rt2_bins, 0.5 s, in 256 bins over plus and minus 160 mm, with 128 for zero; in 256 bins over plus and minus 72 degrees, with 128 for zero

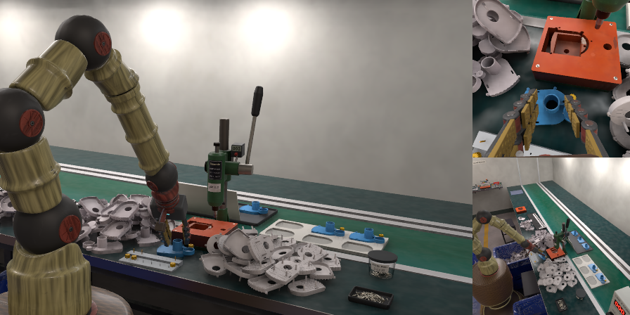R 557 28 53, 57 18 -80, 30 -95 0, 44. Base. Camera -725 -763 596, 89 42 -20, 43 -90 3

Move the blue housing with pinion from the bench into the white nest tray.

0 130 129 124 128 128 128 223 128 128 128
